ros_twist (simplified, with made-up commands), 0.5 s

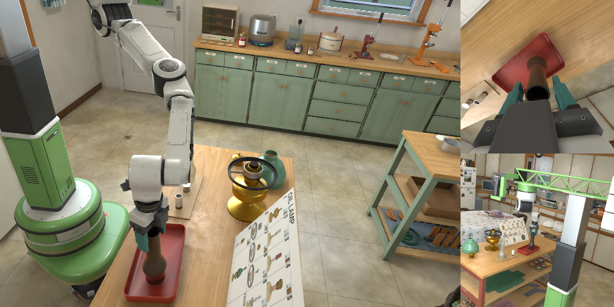R 600 -567 182, 0 0 -100, -40 -92 0, 62. Base. Camera 782 -1097 840, 0 83 -56, 99 6 9

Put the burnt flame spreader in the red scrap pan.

twist: {linear: {x: 0.020, y: 0.025, z: 0.128}, angular: {x: 0.00, y: 0.00, z: 0.00}}
gripper: {position: 0.045}
cmd_vel: {linear: {x: 0.000, y: 0.000}, angular: {z: 0.000}}
